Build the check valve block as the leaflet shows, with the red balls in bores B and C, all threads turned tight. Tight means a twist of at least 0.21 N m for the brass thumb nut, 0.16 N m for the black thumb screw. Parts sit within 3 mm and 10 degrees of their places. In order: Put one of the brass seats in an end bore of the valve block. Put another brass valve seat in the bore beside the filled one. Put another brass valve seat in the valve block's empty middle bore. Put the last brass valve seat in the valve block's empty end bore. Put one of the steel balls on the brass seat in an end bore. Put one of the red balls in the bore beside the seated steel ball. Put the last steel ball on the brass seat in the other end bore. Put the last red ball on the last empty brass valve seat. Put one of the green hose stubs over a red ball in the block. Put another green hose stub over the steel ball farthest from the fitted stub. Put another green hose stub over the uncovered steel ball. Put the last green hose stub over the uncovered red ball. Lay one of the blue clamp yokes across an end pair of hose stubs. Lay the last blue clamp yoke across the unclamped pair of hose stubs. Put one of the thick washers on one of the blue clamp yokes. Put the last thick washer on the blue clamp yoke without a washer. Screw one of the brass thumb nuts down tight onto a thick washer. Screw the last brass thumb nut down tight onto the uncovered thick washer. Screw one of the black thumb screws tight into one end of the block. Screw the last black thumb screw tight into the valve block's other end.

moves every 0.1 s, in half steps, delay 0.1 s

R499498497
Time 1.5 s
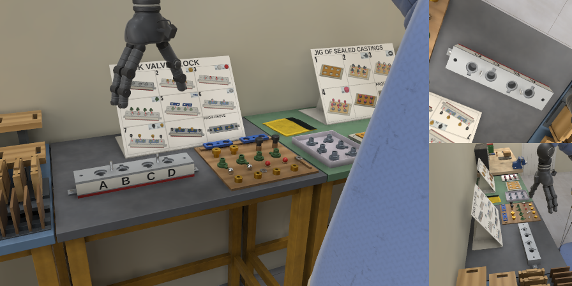C523 R460557471500600499431500428152t500408677i515590678m485590678e558446514

hold
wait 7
R504498498t500501500i500499500m500499500
R518504501500492500500t500509500i500491500m500491500
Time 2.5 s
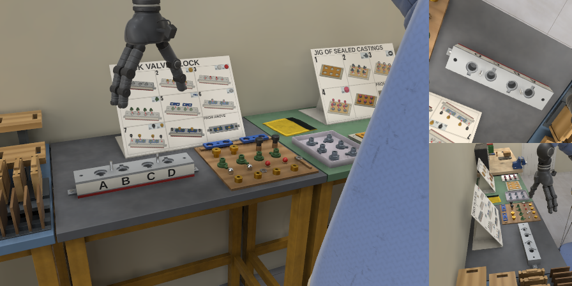C523 R460557471500600499431500428152t500408677i515590678m485590678e558447514

R534512508500484500500t500512500i500488500m500488500
R556522516500480500500t500511500i500489500m500489500
R571528520500480500500t500508499i500490499m500490499
R585532525500480500500t500506500i500489500m500489500e567512541
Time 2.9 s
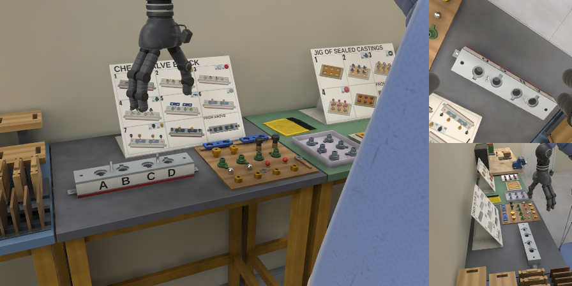C523 R469561474500600499439499421134t500421677i515577679m485577679e564448518

R592536528501480498500t500506500i500489500m500489500e574510540
R597538528501480498500t500506500i500489500m500489500
R599538529500480500500t500507500i500489500m500489500
R599538529500480500500t500508500i500489500m500489500e585526544
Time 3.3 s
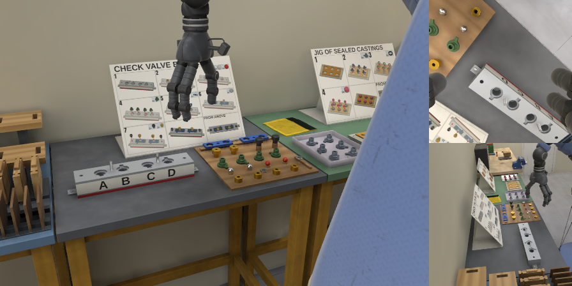C523 R491570482499600500453499412110t500430677i515562678m485562678e584452529

R599538529501480498500t500508500i500489500m500489500e583524536
R596540530501480498500t500509500i500488500m500488500e584528534
R598540531501480498500t500509499i500488496m500488496e589534535
R599540529501482498500t500509500i500488491m500488491e590536533
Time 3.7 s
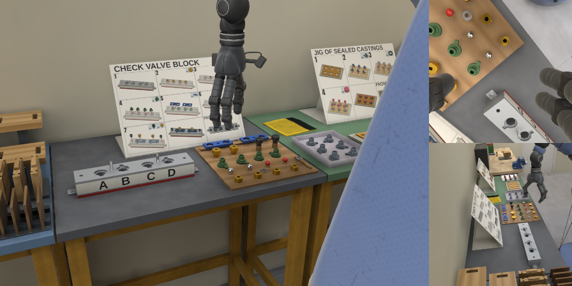C523 R512579489499600500467500406086t500440677i515548678m485548678e603457537

R599542529501480498500t500509500i500488484m500488484e591540529
R596544530501480498500t500509500i500489486m500489486e592544528
R594546529501480498500t500511493i500490491m500490491e594548524
R594548529501480498500t500512488i500489496m500489496e595554522
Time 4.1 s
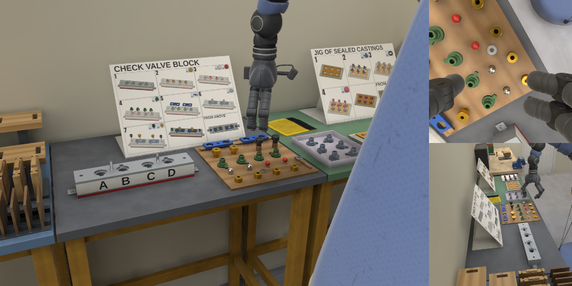C523 R530588495499600500480500402062t500450677i515534662m485534662e618463541

R591550527501480498500t500512484i500491499m500491499e595558520
R579550522501482498500t500512488e583556515
R563550518501482498500t500509493i500495500m500495500e565552512
R539546508501480498500t500507498i500496500m500496500
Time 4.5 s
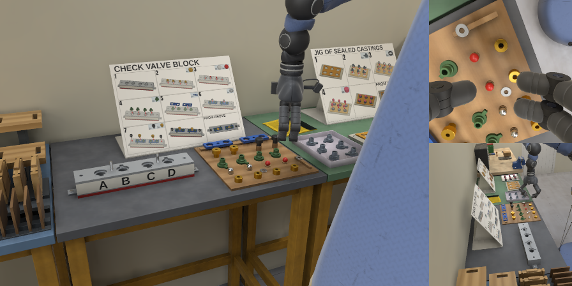C523 R548599500499600499494499400036t500466660i515525660m485525660e637474545

R517538503501482498500t500506500
R504524500501488498500t500505500i500498500m500498500
R501510498t500504500i500499500m500499500
Rt500504498i500498499m500498499
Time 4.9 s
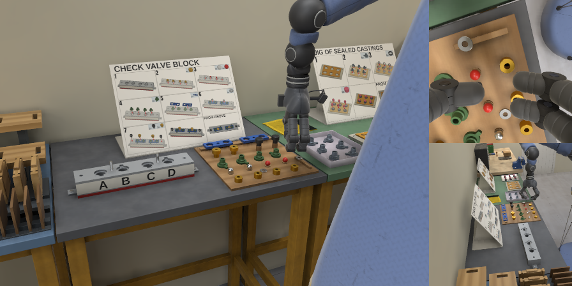C523 R552606502500600499505499400026t500473659i515521660m485521660e641481547

R500498496t500503500i500499500m500499500
Rt500502499i500498499m500498499
Rt500505498i500496498m500496498
Rt500501500i500499500m500499500
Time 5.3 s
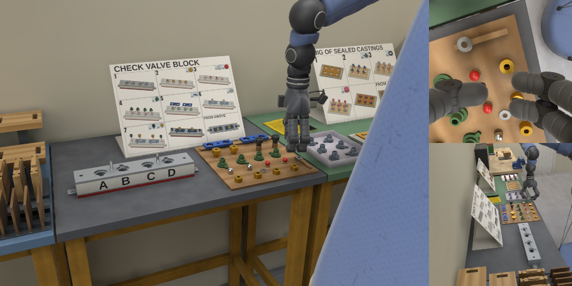C523 R552607501500600500505500400021t500476658i515520660m485520660e640481547

Rt500501501i500502501m500502501
R500496496
R499494495
hold
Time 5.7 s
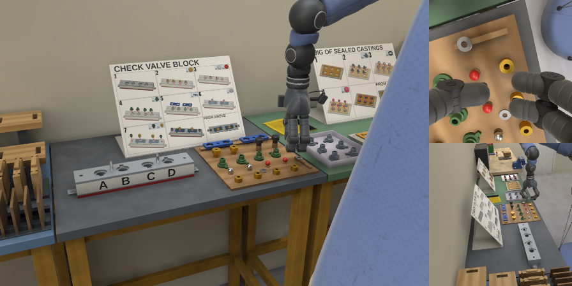C523 R552606501500600500505500400020t500478658i515520660m485520660e640481547

hold
hold
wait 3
R505518496
R508542493
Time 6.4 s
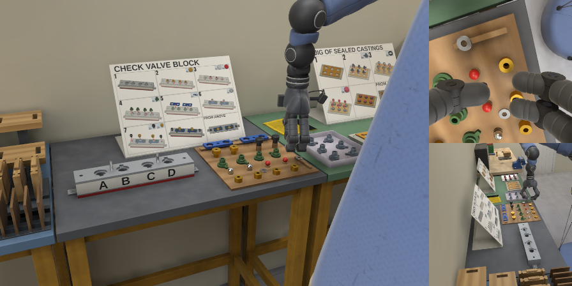C523 R552606501500600500505500400020t500478658i515521660m485521660e640481547

R510556490e495534513
R509554492502500501500
R507542492
R507528492e509540512
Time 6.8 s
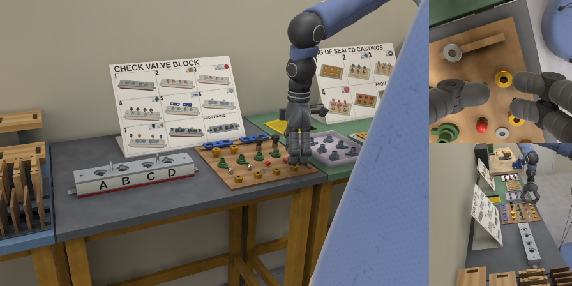C523 R554617500501600500505500400020t500478658i515521660m485521660e637486549

R503512495e516530509
hold
hold
Rt500504500i500496500m500496500
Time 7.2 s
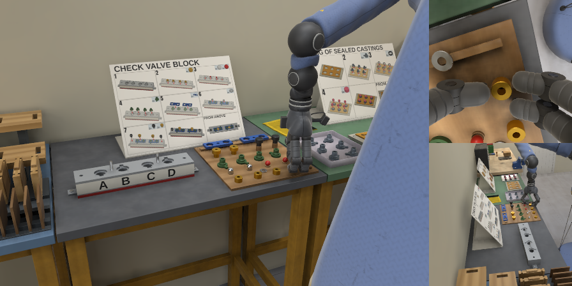C523 R554621500500600500505500400020t500478658i515521660m485521660e637491551

Rt500505500i500495500m500495500
Rt500505500i500495500m500495500
Rt500504500i500495500m500495500
Rt500503500i500495500m500495500
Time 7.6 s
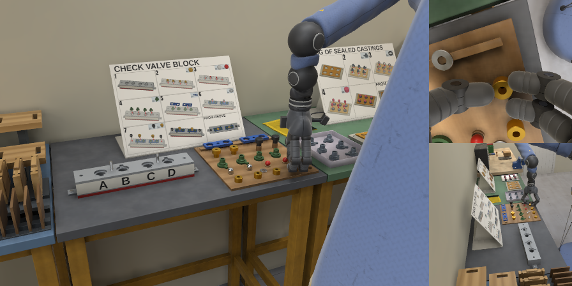C523 R554621500500600500505500400011t500483658i515516660m485516660e637491551

Rt500498500i500500499m500495500
Rt500499500i500499499m500499500
Rt500502498i500498498m500499498
Rm500500499
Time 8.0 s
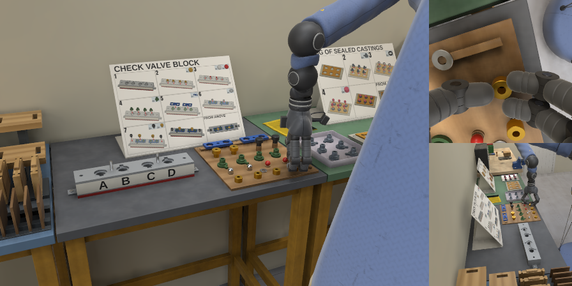C523 R554621500500600500505500400009t500482659i515515660m485513661e637491551

Ri500497499
Rt500502500
hold
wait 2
R499492497m500499499
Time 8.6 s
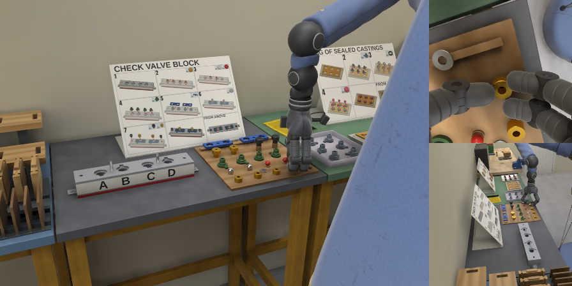C523 R554621500500600500505500400009t500483658i515515660m485513660e637491551

R499482497t500502499m500498499
R498464496500498500500i500497499
R496446495500494500500
R485428494500494500500t500503499e511464485
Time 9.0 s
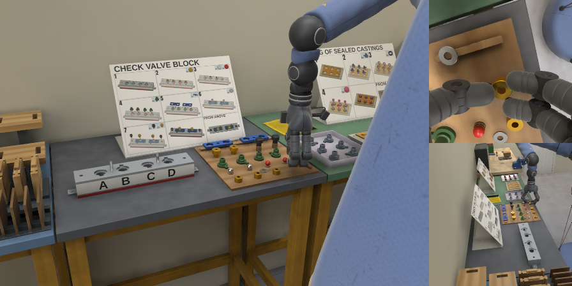C523 R554616500500600500506500400008t500483659i515515660m485513660e638489550

R469418489500494500500e496450484
R446422485500494500500e465446485
R423432481501492498500t500503498i500496498e437446489
R408452479501492498500e411456490
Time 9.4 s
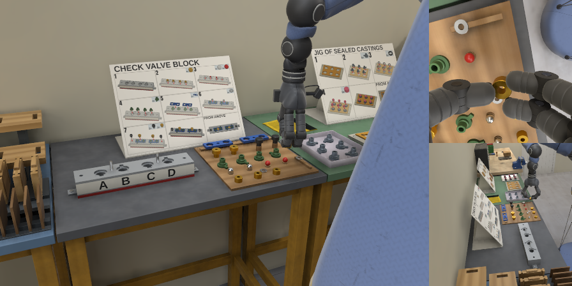C523 R546600498499600500511500401008t500483659i515515660m485513660e636479547

R399470479500494500500i500497498e402466490
R397486478499494502500e400478489
R396494477499494502500i500496498e398488490
R396496477500494500500e398494490
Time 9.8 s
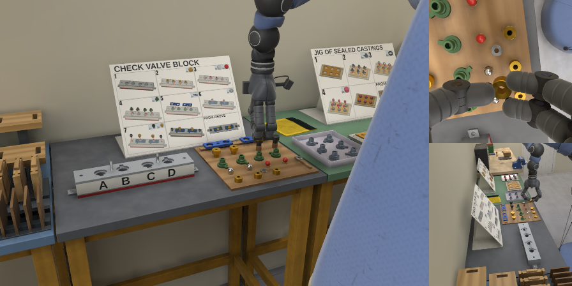C523 R524595494500600500516500401008t500483659i515515660m485513660e614469544

R394496476499494502500e401496485
R394498476501492503500e404498482
R396496477501492503500e406500479
R397496475501494503500e410504476
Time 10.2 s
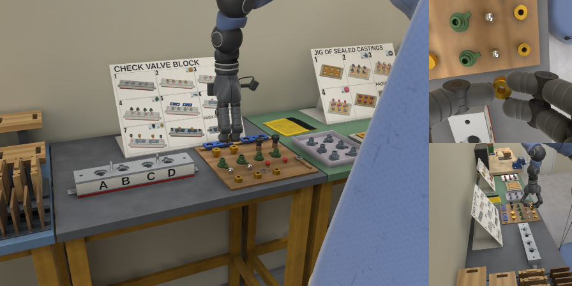C523 R502595490501600500521500402008t500483659i515514660m485513660e590467540

R396498477499494502500e410502472
R396498477501494503500e411506470
R396498477501494503500e412508468
R396498477501492503500
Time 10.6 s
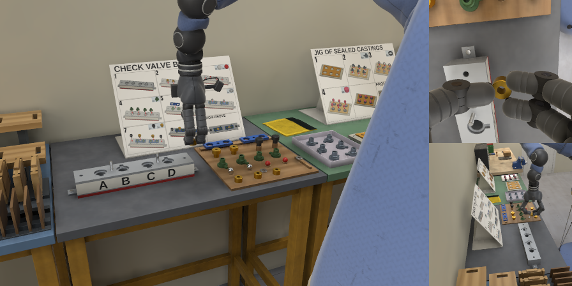C523 R479595485501600500525500403008t500483659i515514660m485513660e570467533

R396496477501492503500
R396496477502494501500
R396498477502494501500e417510452
R396498477501494503500e419510449
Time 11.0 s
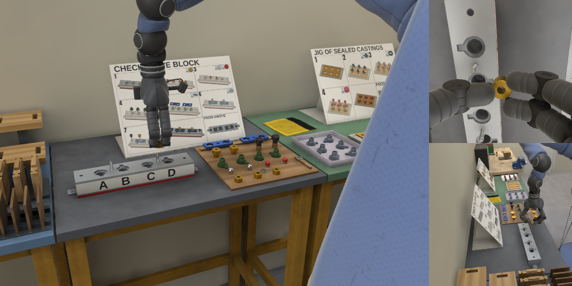C523 R457595481501600500530500405008t500483659i515514660m485513660e551468524

R398502476501494503500e420516450
R396508477501494503500e418522446
R400516477501494503500
R414526481501492503500
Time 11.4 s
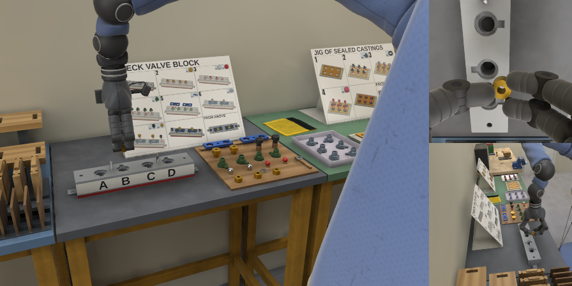C523 R435596476501600500534499406008t500483659i515514660m485513660e533471513

R435536486502492501500
R458542492502494501500
R480536495501494503500
R495524497
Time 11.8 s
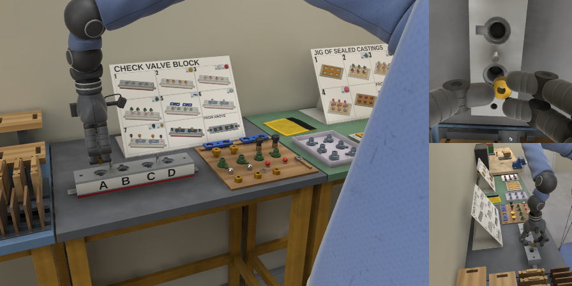C523 R422604474501600500539499408008t500483659i515514660m485513660e520478504

R501510498
hold
hold
hold
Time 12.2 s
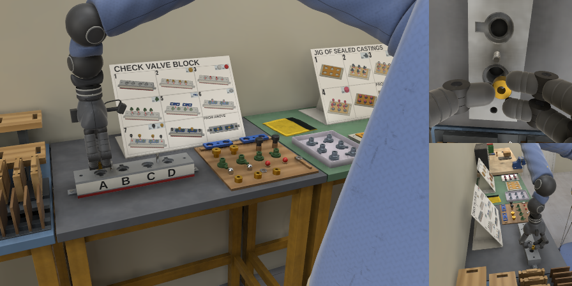C523 R422607474500600500540500408008t500483659i515514660m485513660e519480504

hold
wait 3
R501500498502500501500m500499500
R500502500504500500500
R501504503506500501500
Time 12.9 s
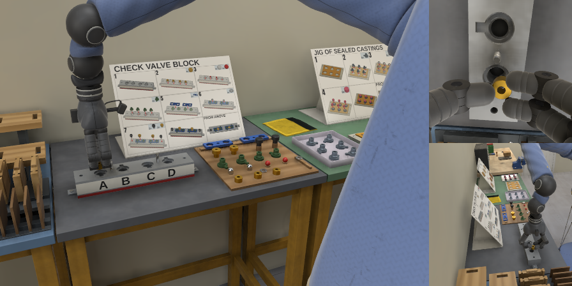C523 R422607475500600501540501408008t500483659i515514660m485513660e519480504

R501506503506500501500
R500508504506500501500
R500506504506500501500
R499508502
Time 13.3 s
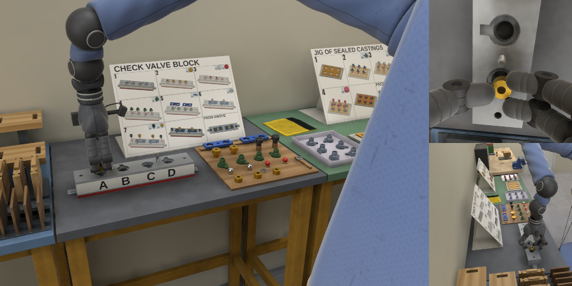C523 R422609476499600505540505409008t500483659i515514660m485513660e519480504

R501508498504500500500
R502510497
R500508496
R499510497502500501500
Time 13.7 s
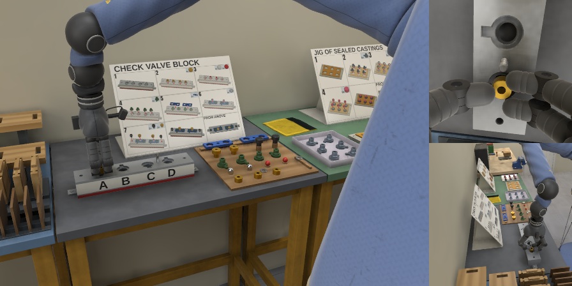C523 R422611476499600507540507409008t500483659i515514660m485513660e518481503

R499510497
R500508496
hold
hold
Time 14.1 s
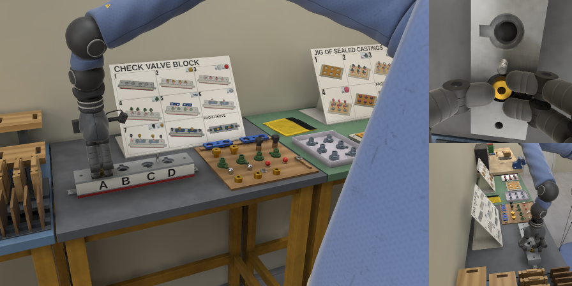C523 R422613476498600508540508409008t500483659i515514660m485513660e517482503

Rt500502499i500497498
Rt500501500i500499500m500499500
Rt500499500i500501500m500501500
Rt500498500i500503500m500503500
Rt500496500i500504500m500504500
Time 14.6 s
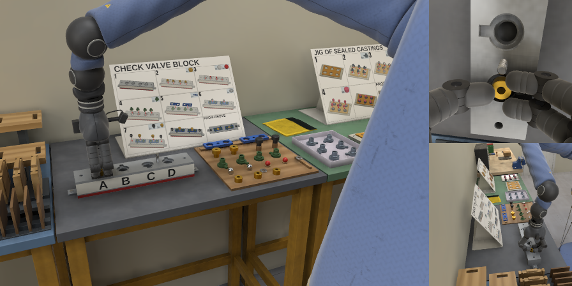C523 R422613476498600508540508409008t500483659i515514660m485513660e517482503

Rt500497500
Ri500503501m500503501
Ri500503501m500503501
Rm500503501
hold
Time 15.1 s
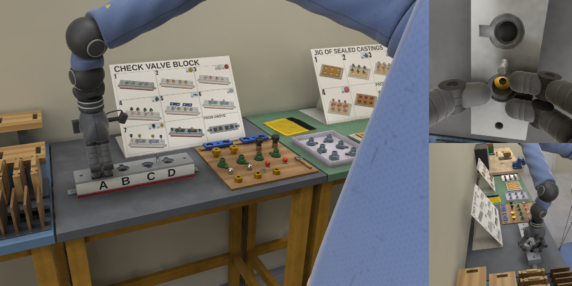C523 R422613476498600508540508409016t500479659i515518660m485517659e517482503

Ri500502501
Ri500502501m500502501
hold
R501496498m500502502e498498496
R501482498498500499500
R504466498t500499500i500503501m500505502
R522456501497504501500i500502500m500503500
